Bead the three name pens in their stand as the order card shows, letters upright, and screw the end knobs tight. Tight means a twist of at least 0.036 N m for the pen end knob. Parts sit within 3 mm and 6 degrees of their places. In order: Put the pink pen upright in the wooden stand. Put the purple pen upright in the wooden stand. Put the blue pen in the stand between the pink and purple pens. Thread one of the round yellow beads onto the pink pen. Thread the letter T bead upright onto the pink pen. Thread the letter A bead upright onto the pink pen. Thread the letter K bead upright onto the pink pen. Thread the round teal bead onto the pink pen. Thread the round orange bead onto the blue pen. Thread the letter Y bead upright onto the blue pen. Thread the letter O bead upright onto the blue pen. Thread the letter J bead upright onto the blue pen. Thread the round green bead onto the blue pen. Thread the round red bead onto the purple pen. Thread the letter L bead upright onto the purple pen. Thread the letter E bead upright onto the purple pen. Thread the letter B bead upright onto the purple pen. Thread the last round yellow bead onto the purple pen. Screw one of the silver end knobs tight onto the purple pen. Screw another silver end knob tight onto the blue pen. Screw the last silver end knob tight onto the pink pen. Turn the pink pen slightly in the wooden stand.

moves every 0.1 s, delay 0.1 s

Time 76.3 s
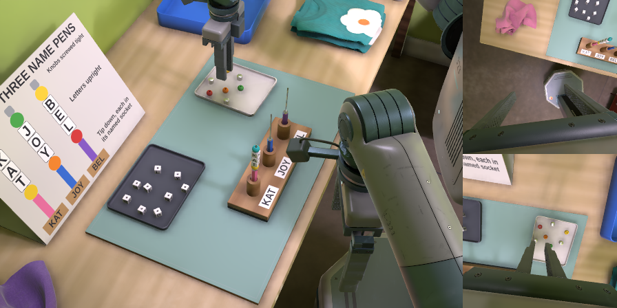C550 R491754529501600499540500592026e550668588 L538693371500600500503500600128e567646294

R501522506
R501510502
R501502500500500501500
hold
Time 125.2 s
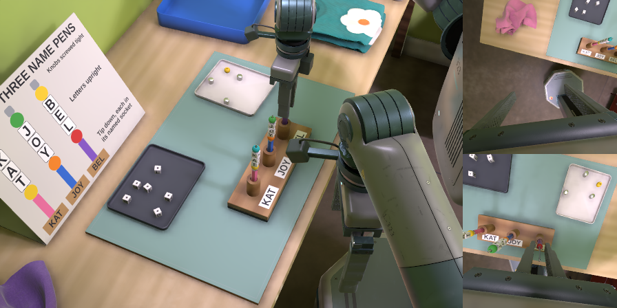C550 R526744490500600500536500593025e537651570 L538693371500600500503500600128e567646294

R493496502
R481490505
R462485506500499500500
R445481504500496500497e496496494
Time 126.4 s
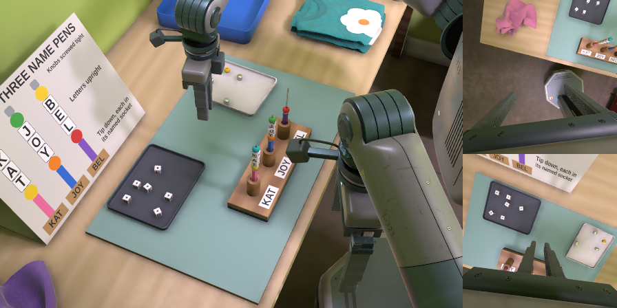C550 R476739479501600500517500599022e522655549 L538693371500600500503500600128e567646294

R438536465500488501500
R445546466500488502500e472539442
R458550473500490502500e478539451
R473548482500493502500e485534464
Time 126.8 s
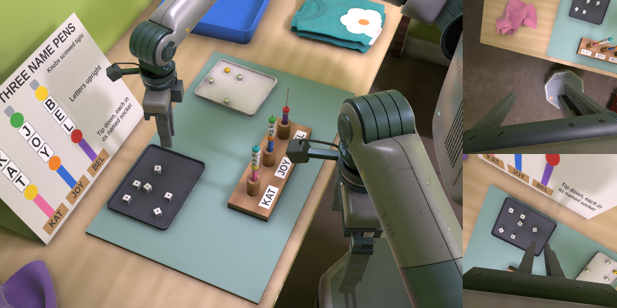C550 R457752468502600500505500600022e512666531 L538693371500600500503500600128e567646294

R486537491
R495523496
hold
hold
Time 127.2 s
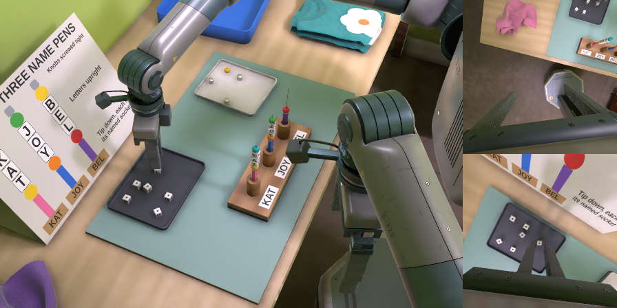C550 R454761466501600500502500600022e511672526 L538693371500600500503500600128e567646294

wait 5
R501499501
R501499502
hold
hold
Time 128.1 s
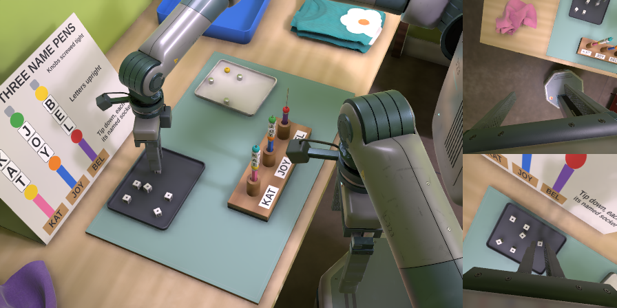C550 R454762466500600500501500600022e511673526 L538693371500600500503500600128e567646294

hold
hold
R501508501
R501517501
R501521501500501500500
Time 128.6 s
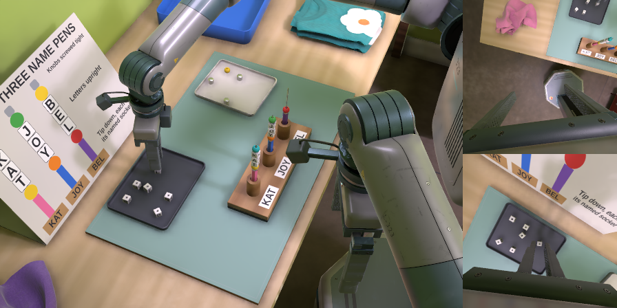C550 R454763466500600500502500600022e510674526 L538693371500600500503500600128e567646294

R501518501
R501511501
hold
hold
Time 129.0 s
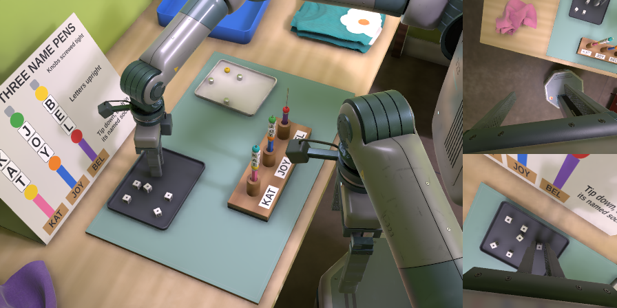C550 R454769466500600500502500600022e510677526 L538693371500600500503500600128e567646294

hold
R501499501500500500488
hold
hold
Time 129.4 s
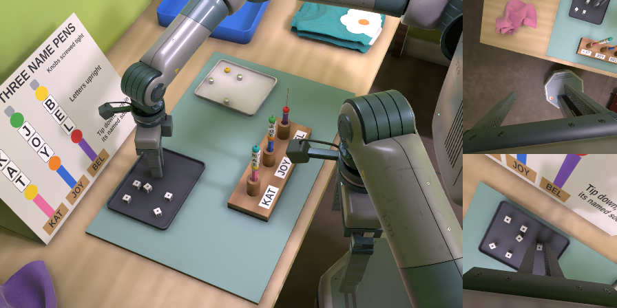C550 R454769466500600500502500600013e510677526 L538693371500600500503500600128e567646294

hold
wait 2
R503485502
R508470503
R521453508499504501500
